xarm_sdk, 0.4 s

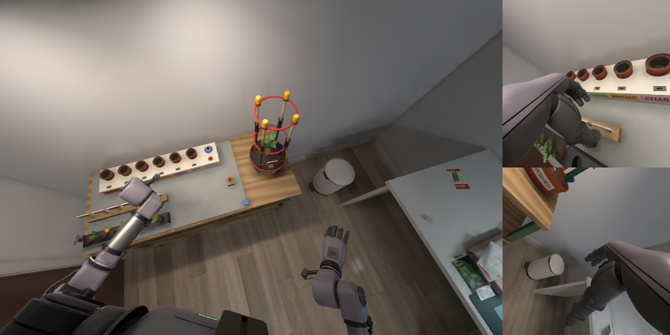R 281 -314 171, 24 -51 -83, 97 11 21, 96, tips 15 -12 123, 26 105 124, 5 106 125, -16 106 122, -40 102 103. L 315 528 174, 0 1 -100, -30 -95 -1, 58, tips 15 -10 124, 24 -83 125, 5 -84 126, -14 -84 122, -36 -83 109. Base. Camera 217 14 923, 39 9 -92, 23 -97 0
right.set_servo_cartesian([280.6, -313.6, 170.6, 165.6, 31.2, 88.9])
right.set_gripper_position(850)
right.move_thumb(15.0, -12.1, 123.1)
right.move_index(25.9, 105.4, 124.4)
right.move_middle(5.0, 106.3, 125.3)
right.move_ring(-16.1, 106.2, 121.7)
right.move_little(-39.7, 102.0, 103.2)
left.set_servo_cartesian([314.7, 527.7, 174.2, -179.4, 0.1, -17.6])
left.set_gripper_position(513)
left.move_thumb(15.0, -10.5, 124.2)
left.move_index(23.8, -83.4, 125.5)
left.move_middle(5.0, -83.5, 125.6)
left.move_ring(-14.1, -83.9, 121.7)
left.move_little(-35.7, -83.4, 109.4)
base.move(0.0, 0.0, 0.0)

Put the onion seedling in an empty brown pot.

right.set_servo_cartesian([280.7, -313.8, 170.9, 165.6, 31.3, 88.8])
left.set_servo_cartesian([245.3, 551.1, 166.9, -179.8, 0.1, -2.0])
left.set_gripper_position(512)
left.move_thumb(15.1, -10.2, 124.2)
left.move_index(23.9, -83.0, 125.5)
left.move_middle(5.0, -84.1, 125.1)
left.move_ring(-14.4, -84.1, 121.7)
left.move_little(-35.3, -83.5, 109.4)
base.move(0.0, 0.1, 0.0)
